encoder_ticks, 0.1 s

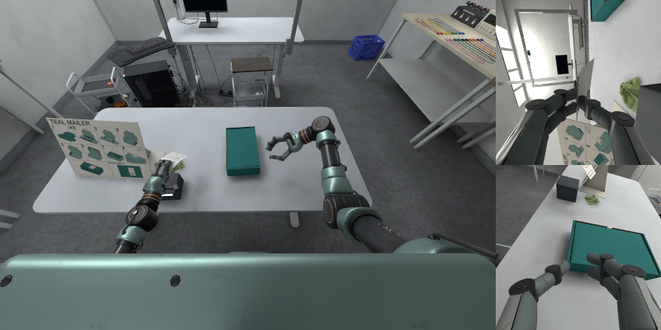R joints 31 6 65 55 -96 -13, 577 -107 169, 0 77 -64, 96 18 21, 24, tips 0 -21 145, 12 20 147, -12 20 147. L joints -29 26 113 -60 -10 78, 494 337 196, 99 0 -16, -16 11 -98, 0, tips 0 6 144, 12 -6 146, -12 -7 146. Torso joints 775. Base. Head 0 57. Camera 123 1 773, 54 0 -84, 0 -100 0
2398,2115,2792,2678,958,1899,24,0,-21,145,12,20,147,-12,20,147,1717,2339,3331,1361,1935,2934,0,0,6,144,12,-6,146,-12,-7,146,775,0,0,2048,2047,2700

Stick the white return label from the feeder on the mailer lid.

2398,2115,2792,2679,957,1899,24,0,-21,146,12,20,147,-12,20,147,1782,2313,3277,1313,2043,2940,0,0,-7,138,12,5,141,-12,3,141,775,0,0,2048,2047,2700
